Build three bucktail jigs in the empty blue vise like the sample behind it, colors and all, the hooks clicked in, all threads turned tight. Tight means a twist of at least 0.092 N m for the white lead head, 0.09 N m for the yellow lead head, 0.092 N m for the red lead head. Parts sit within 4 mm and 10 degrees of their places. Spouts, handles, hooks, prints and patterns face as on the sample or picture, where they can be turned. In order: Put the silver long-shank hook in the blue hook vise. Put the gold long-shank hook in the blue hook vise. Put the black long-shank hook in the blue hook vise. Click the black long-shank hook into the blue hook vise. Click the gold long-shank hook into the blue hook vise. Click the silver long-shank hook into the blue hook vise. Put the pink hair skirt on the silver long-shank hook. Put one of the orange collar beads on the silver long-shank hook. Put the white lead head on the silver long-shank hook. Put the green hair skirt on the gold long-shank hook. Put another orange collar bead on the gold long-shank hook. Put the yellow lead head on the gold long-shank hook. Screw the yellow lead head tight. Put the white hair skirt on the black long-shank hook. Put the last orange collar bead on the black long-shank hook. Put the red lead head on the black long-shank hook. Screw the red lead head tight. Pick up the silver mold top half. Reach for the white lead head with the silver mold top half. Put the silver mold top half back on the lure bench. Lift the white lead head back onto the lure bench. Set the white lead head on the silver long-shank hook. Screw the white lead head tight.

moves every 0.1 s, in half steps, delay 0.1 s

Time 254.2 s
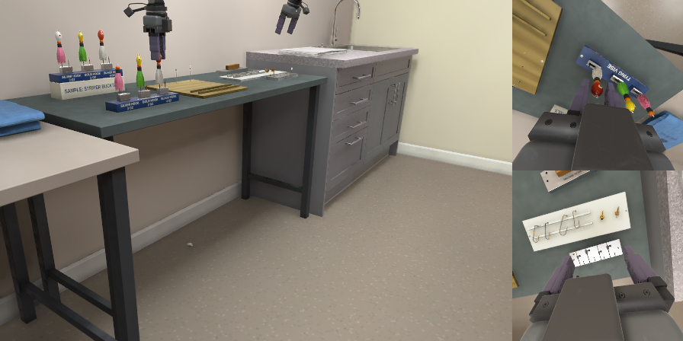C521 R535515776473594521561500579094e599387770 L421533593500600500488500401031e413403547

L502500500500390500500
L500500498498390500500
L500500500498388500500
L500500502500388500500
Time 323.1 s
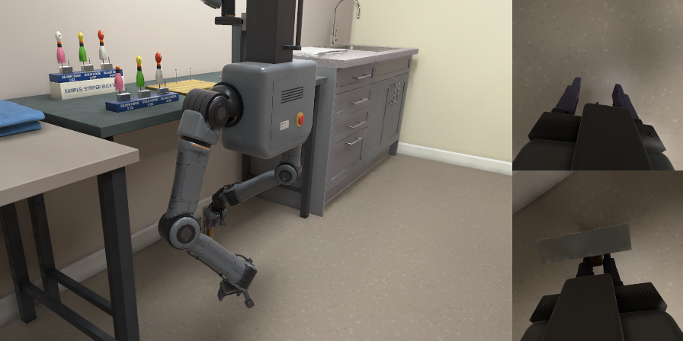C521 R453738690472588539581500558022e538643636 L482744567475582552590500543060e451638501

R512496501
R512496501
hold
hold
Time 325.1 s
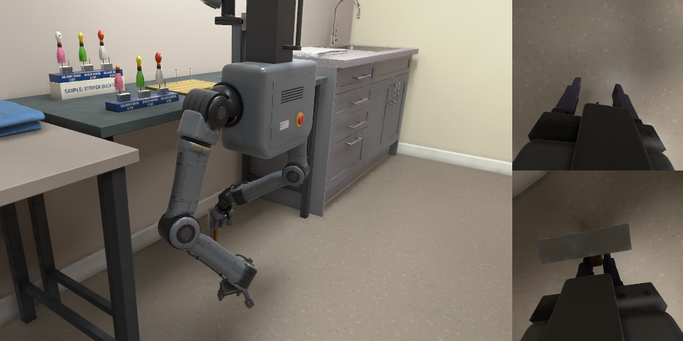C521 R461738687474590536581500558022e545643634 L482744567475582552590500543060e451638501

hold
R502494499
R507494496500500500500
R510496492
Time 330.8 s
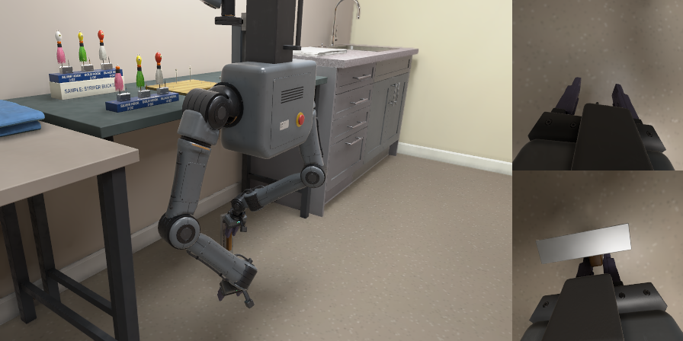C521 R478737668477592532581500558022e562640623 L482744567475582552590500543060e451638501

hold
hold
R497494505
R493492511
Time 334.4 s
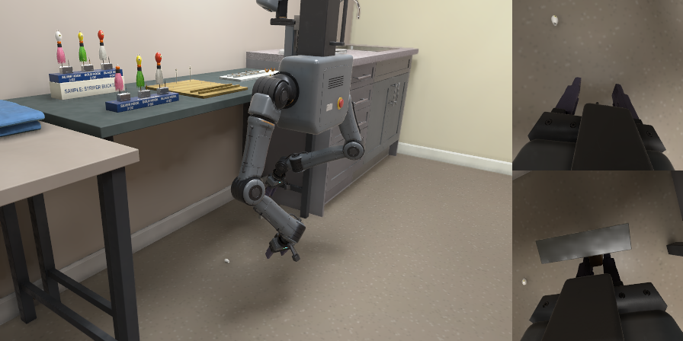C521 R526721750470591529570500572022e619636701 L531744642475582552590500543060e498638573

B502459500
B501466500
B501474500
B501484500
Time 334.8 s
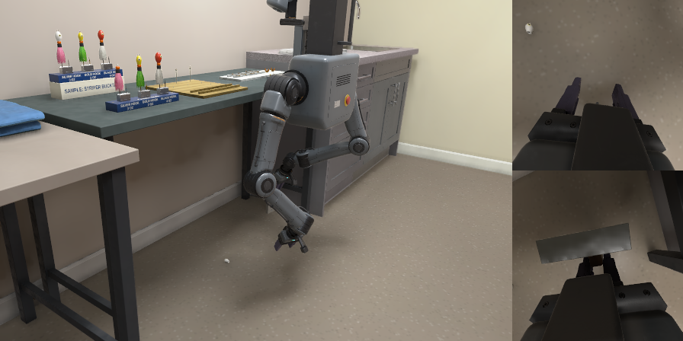C521 R535720765470591529570500572022e629636717 L540744658475582552590500543060e508638589

B500493500
hold
hold
hold
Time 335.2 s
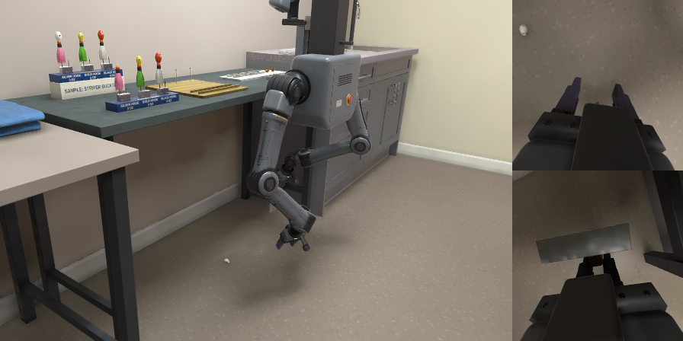C521 R537721767470591529570500572022e631636721 L541744659475582551590500543060e510638593

hold
hold
hold
hold
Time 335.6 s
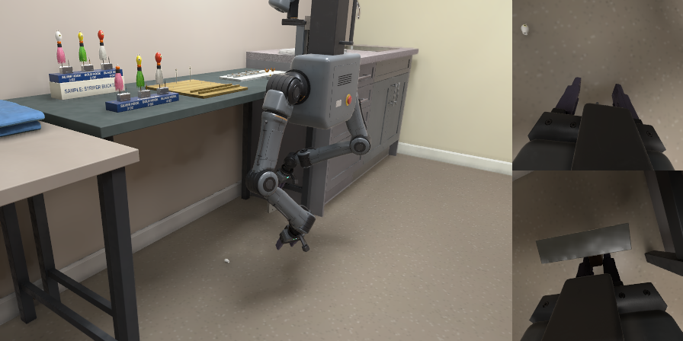C521 R537721766470591529570500572022e631636721 L541744659475582552590500543060e510638592

hold
L486500498498498499472
L470502502497498497500
L446506508493494494500
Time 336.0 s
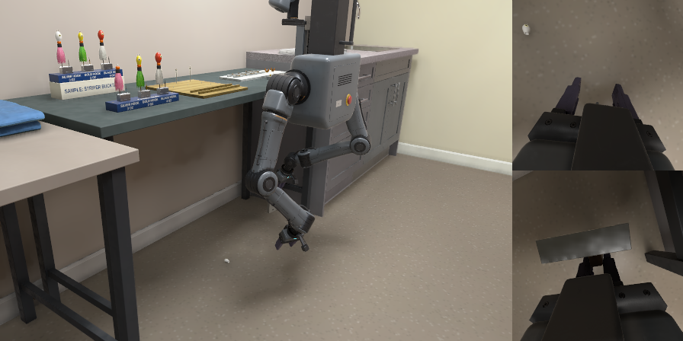C521 R537721766470591529569500572022e631636721 L539744659475583551590500544060e510638592

L423508510488492490500
L406510511487490488500
L396510508486490490500e437474497
L396512508484490489500e441476502
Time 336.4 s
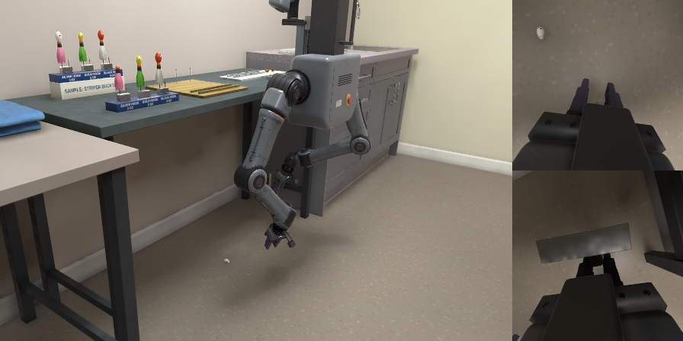C521 R537721766470591529570500572022e631636721 L522746661478588542587498550032e499634590

L400514510485488487500e451478503
L402516510485488487500e460482508
L402518508484488489500e467488516
L402520508484490491500
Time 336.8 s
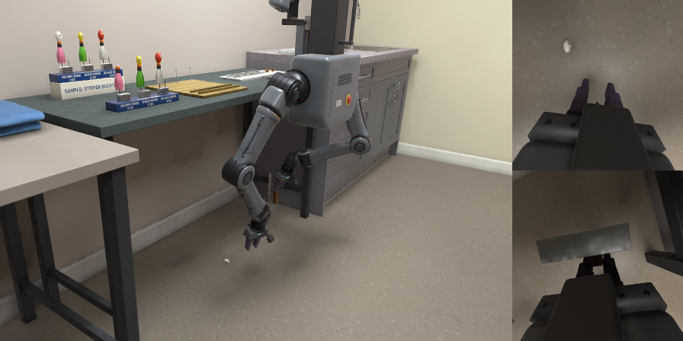C521 R537721766470591529570500572022e631636721 L500750662482594530582497558032e489630591

L406520509484490491500
L421520509486490492500
L440522506490492493500
L462522504493494494500
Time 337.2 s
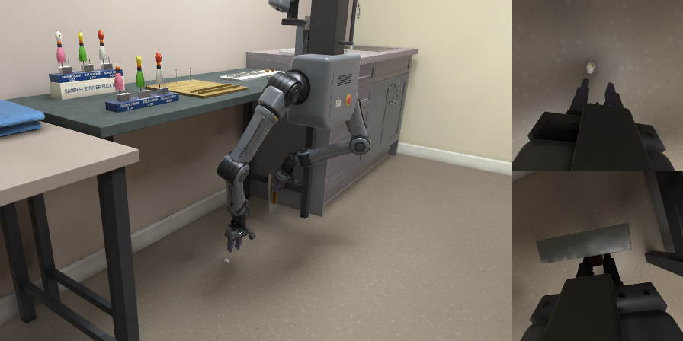C521 R536721766470591529570500572022e631636721 L481754664486597518577499564032e484629598

L474520503495496496500
L482518503494496498500
L487516503
L491508502
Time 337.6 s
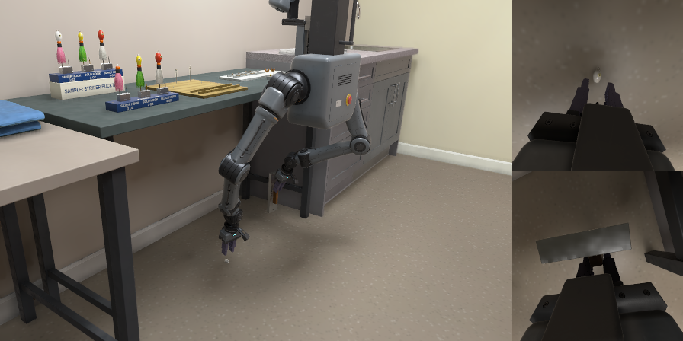C521 R537721766470591529570500572022e631636721 L475759664488598513574500567032e484631604

L495502503498500499500
hold
hold
hold
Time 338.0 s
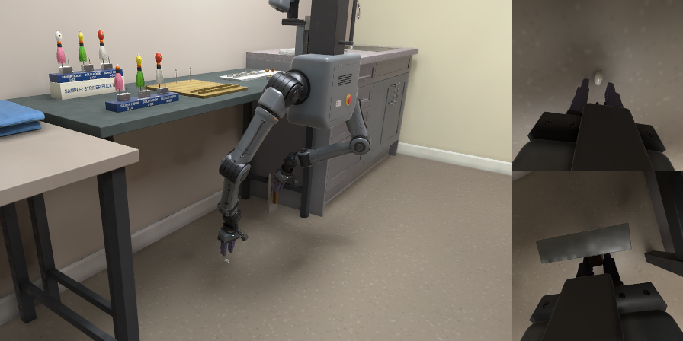C521 R537721766470591529570500572022e631636721 L474759664489599513574500567032e485631606

L499512504
L498524506
L499534510502500501500
L497540510
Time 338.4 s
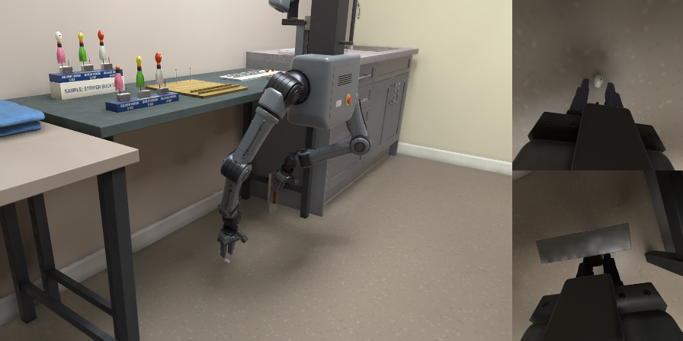C521 R537721766470591529570500572022e631636721 L474763665488599513574500567032e486633609

L498536508
L498528506
L497522503
L498518501
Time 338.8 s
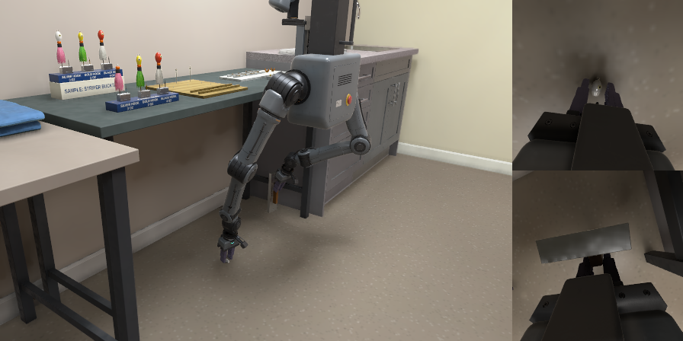C521 R537721766470591529570500572022e631636721 L474770666488598513574500567032e492636618

L498510501
hold
hold
L499500502500500500468
hold
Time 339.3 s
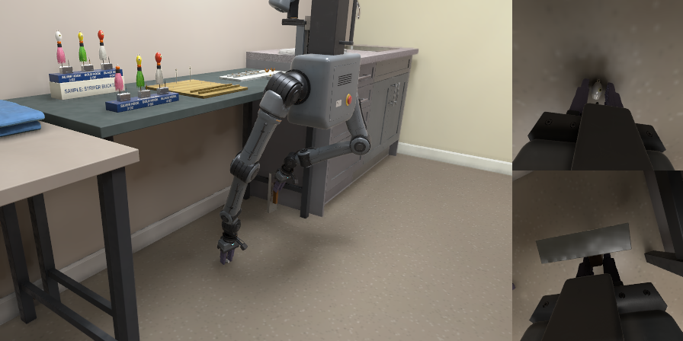C521 R537721766470591529570500572022e631636721 L474772666488598513574500567032e494637623

hold
hold
hold
hold
hold
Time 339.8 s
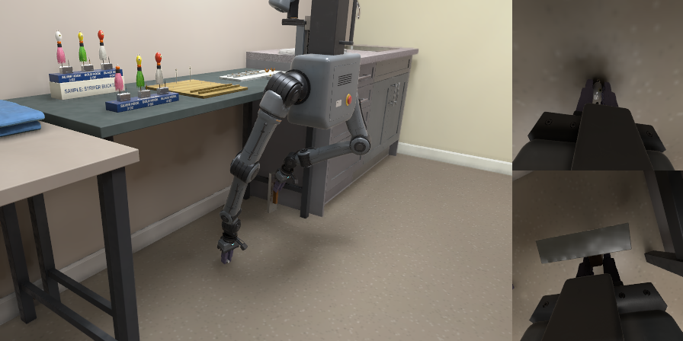C521 R537721766470591529570500572022e631636721 L474772666488598513574500567019e494637623

hold
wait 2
L500490500
L502478499
L504470495e470486452
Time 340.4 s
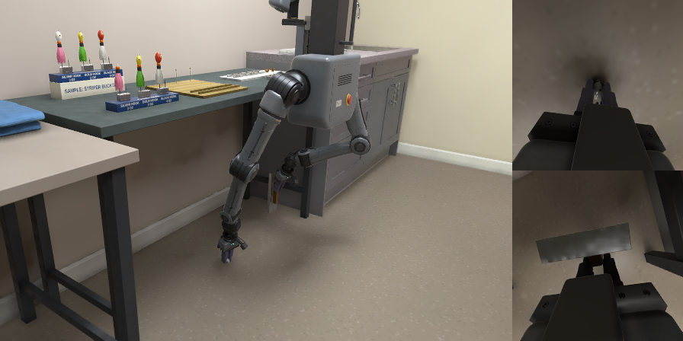C521 R537721767470591529570500572022e631636721 L474771666488598513574500567018e493636621

L508462492e469484448
L521458485e474482437
L535458479e481482433
L543460472e487484434
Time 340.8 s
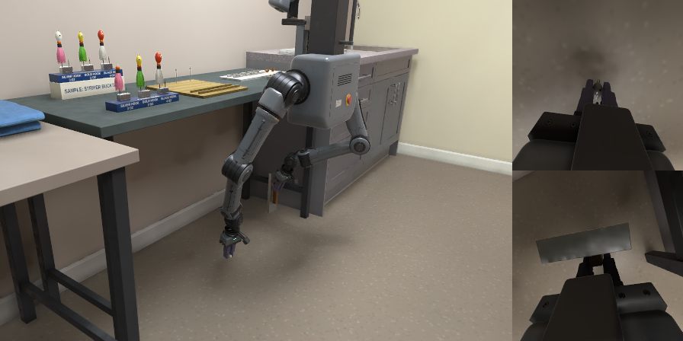C521 R536721766470591529570500572022e631636721 L477762663488598513574500567018e487633609

L543464472e493484444
L533472480e494488461
L520482489
L507492498
